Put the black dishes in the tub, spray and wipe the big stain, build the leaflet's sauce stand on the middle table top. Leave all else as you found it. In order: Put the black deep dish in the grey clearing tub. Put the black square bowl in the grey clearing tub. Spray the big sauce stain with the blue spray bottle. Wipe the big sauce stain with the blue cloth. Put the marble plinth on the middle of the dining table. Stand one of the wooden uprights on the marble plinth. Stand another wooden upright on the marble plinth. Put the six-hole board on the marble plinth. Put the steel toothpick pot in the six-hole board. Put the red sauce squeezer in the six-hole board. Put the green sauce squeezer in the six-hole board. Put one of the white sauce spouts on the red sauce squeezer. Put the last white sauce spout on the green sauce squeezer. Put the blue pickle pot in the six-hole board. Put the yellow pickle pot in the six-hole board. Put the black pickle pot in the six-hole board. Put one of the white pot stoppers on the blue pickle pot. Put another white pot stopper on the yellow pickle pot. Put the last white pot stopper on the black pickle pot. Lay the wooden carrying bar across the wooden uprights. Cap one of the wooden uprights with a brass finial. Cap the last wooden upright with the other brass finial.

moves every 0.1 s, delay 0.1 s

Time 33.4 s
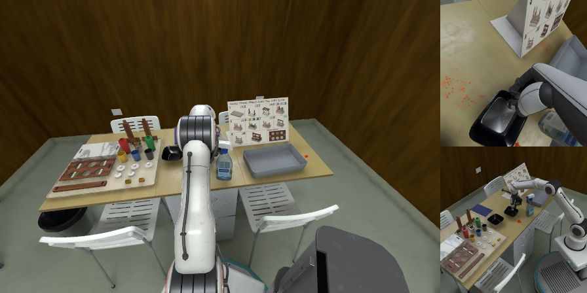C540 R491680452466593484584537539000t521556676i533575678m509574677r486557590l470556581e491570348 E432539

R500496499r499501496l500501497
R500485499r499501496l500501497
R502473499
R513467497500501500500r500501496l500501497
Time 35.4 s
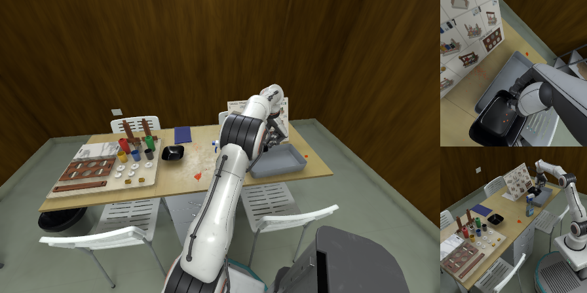C540 R569650438463592491590538523000t521556676i533575678m507574677r486560579l469559572e521565338 E432539

R508515496
R499511499
R498503500
hold
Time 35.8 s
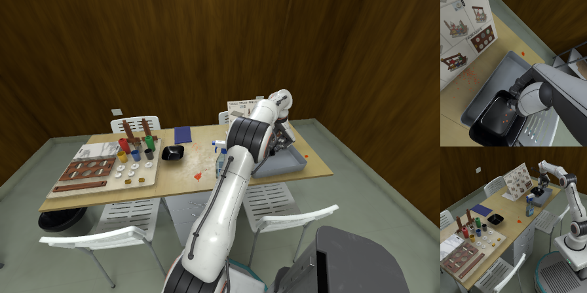C540 R576655436463593492590538521000t521556676i533575678m507574677r485561580l469559572e524567338 E432539

hold
hold
hold
hold
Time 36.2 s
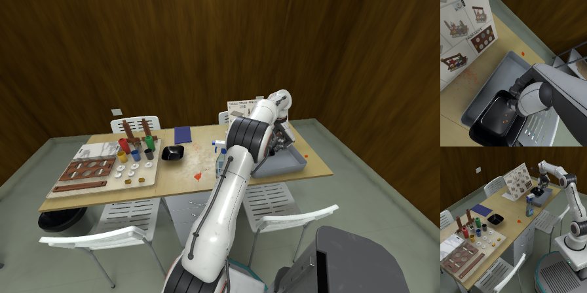C540 R576655436464593492590537521000t521556676i533574678m507574677r485561580l469559572e524567338 E432539

R498499500
hold
hold
hold
R501512500
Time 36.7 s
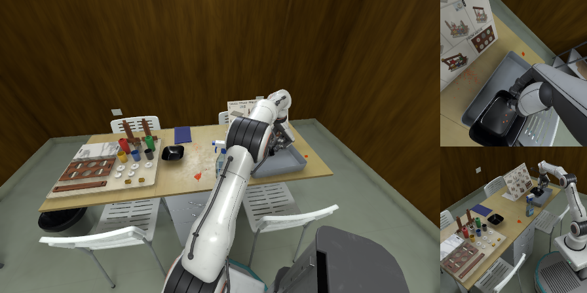C540 R575655436464593492590537521000t521556676i533574678m507574677r485561580l469559572e523567338 E432539

R503526501
R502535501
R500534500
R500529499
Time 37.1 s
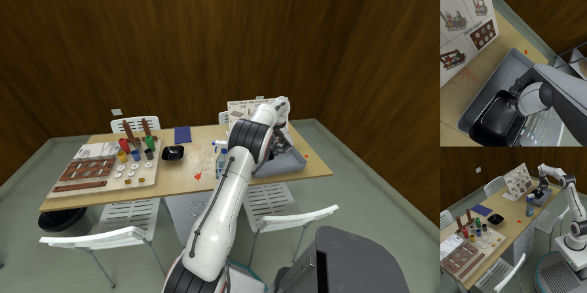C540 R576664437463593491590538521000t521556676i533574678m507574677r485561580l469559572e525570340 E432539

R500522499t502528489m500486492
R499517499
R499513499
R499506500
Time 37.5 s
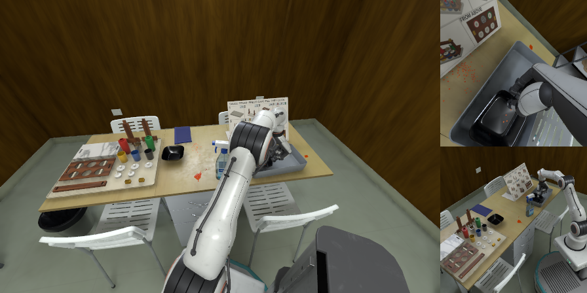C540 R577676437463593492590538521000t521556676i533574678m508574677r485561580l469559572e526573342 E432539

hold
hold
hold
R499500499t501514495i499493497m500493496
Rt501500500i500499500m500499500
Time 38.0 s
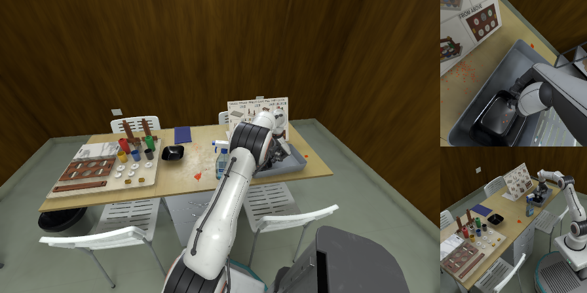C540 R577678437464593492590537521000t521556676i533574678m508573677r485561580l469559572e526573343 E432539

Rt500499500i500501500m500501500
Rt500499500i499502500m500502500
Rt499499500i499502500m500503500
Rt500498500i500502500m500503500
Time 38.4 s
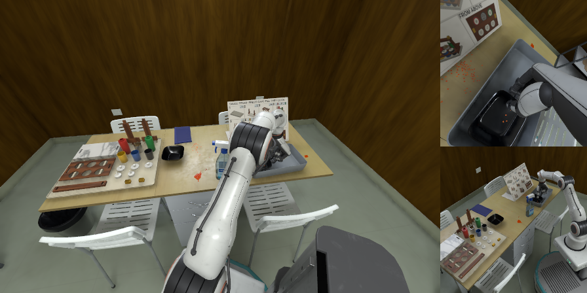C540 R577678437464593492590537521002t521553677i533576678m509575677r485561580l469559572e526573343 E432539

Rt500492499i500510499m500510500r500499502l501498505
R500497499t500487499i501516499m500515500r500497509l500498505
R504488500t500483500i501519500m500519501r500499507l501497508
R508476502t500487501i501514501m500515501r500499504l500499505
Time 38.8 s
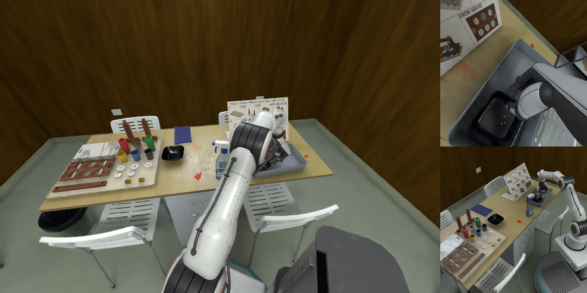C540 R577678437464593492590537521018t521546676i533586677m509585677r486559583l469558576e526573343 E432539

R509465502r500500503l500500504
R506460502500499500500i500503500r500500503l501500502
R491461503502496499500r500500503l501500502
R474466504504493497500r500500503l501500502
